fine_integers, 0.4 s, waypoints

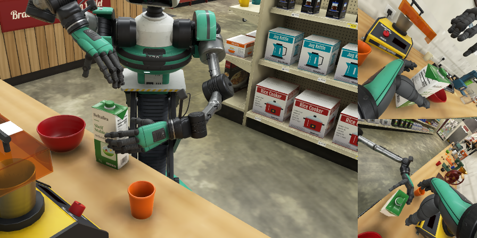R 585 -148 292, 0 0 -100, 49 87 0, 96, tips 15 -10 123, 21 105 124, 4 104 125, -12 105 122, -28 103 103. L 593 -100 136, -54 -82 -20, -83 55 1, 96, tips 15 13 122, 21 -106 124, 4 -107 125, -12 -107 121, -28 -105 102. Camera 1513 -24 670, -88 9 -48, 7 100 5
58495,-14810,29200,7916,30383,10,9600,1479,-1014,12348,2056,10462,12445,363,10378,12540,-1235,10475,12160,-2836,10282,10310,59287,-9986,13568,8702,-16006,6968,9600,1505,1337,12248,2091,-10636,12389,385,-10671,12503,-1250,-10686,12138,-2831,-10503,10183

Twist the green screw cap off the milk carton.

58482,-14768,29211,7917,30382,12,9600,1484,-1024,12345,2062,10456,12447,368,10396,12538,-1228,10524,12159,-2824,10311,10347,58143,-12112,13208,8786,-15998,7000,9600,1512,1218,12306,2085,-10556,12457,388,-10667,12545,-1256,-10668,12149,-2837,-10494,10207
